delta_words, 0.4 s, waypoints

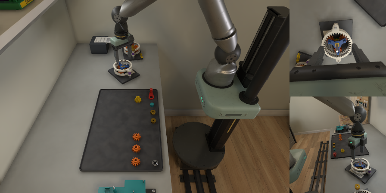R -113 536 836, -1 100 0, -76 -1 -65, 71. Base. Camera 662, 0 71 71, 100 -1 0

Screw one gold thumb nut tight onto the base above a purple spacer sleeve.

R right 42 down 4 near 81 ccw 4 close 41 B500500500
